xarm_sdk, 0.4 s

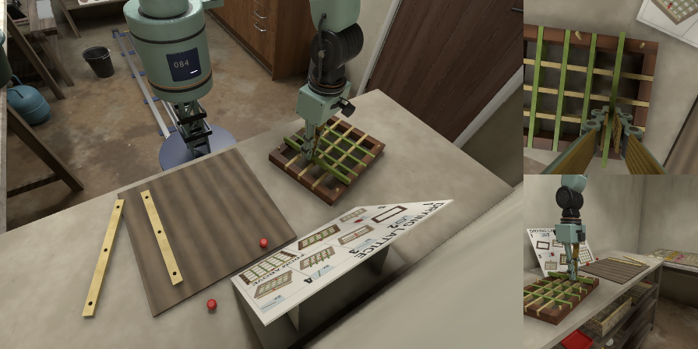R 728 194 67, 0 0 -100, 28 -96 0, 9. Camera 1128 -228 680, -51 32 -80, 49 87 3
arm.set_servo_cartesian([728.3, 194.3, 66.8, -179.8, 0.0, 16.4])
arm.set_gripper_position(42)

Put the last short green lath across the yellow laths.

arm.set_servo_cartesian([729.3, 193.1, 42.8, -179.8, -0.1, 16.9])
arm.set_gripper_position(0)
